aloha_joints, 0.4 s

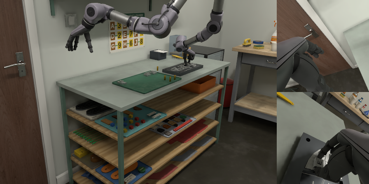R joints -1 17 60 -19 -78 123, 289 -538 890, -1 -5 -100, -48 -88 5, 10, tips 14 29 124, 22 63 126, 5 45 62, -12 43 55, -28 40 50. L joints 22 22 85 23 -70 -2, 593 424 1133, 0 0 -100, -100 0 0, 96, tips 15 12 123, 26 -105 124, 5 -106 125, -16 -106 122, -40 -102 103. Torso joints 727. Base. Camera -267 1466 1389, 42 -84 -35, -89 -45 1
[0.383, 0.392, 1.478, 0.403, -1.223, -0.038, 1.00, 0.015, 0.012, 0.123, 0.026, -0.105, 0.124, 0.005, -0.106, 0.125, -0.016, -0.106, 0.122, -0.040, -0.102, 0.103, -0.012, 0.300, 1.050, -0.329, -1.364, 2.154, 0.10, 0.014, 0.029, 0.124, 0.022, 0.063, 0.126, 0.005, 0.045, 0.062, -0.012, 0.043, 0.055, -0.028, 0.040, 0.050, 0.727, 0.000, 0.000, 0.000]

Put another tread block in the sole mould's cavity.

[0.383, 0.392, 1.479, 0.403, -1.223, -0.037, 1.00, 0.015, 0.012, 0.123, 0.026, -0.105, 0.124, 0.005, -0.106, 0.125, -0.016, -0.106, 0.122, -0.040, -0.102, 0.103, -0.010, 0.299, 1.044, -0.331, -1.362, 2.156, 0.21, 0.015, 0.022, 0.124, 0.023, 0.069, 0.125, 0.005, 0.045, 0.062, -0.012, 0.043, 0.055, -0.027, 0.040, 0.051, 0.727, 0.000, 0.000, 0.000]
